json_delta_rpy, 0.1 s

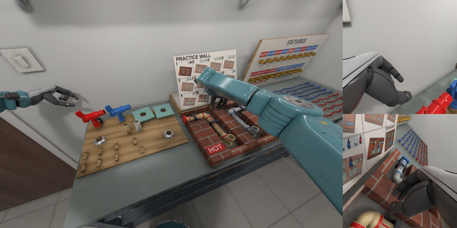R 646 -251 98, -1 -3 -100, 28 -96 2, 11, tips 16 34 124, 24 60 125, 7 60 125. L 601 473 177, 23 -65 -72, -97 -8 -23, 15, tips 15 -26 124, 15 -68 125, 7 -44 74. Base. Head 0 43. Camera 155 0 508, 73 0 -68, 0 -100 0

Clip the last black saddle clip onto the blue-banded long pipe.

{"left": {"position": {"x": 0.1, "y": -0.1, "z": -7.3}}}
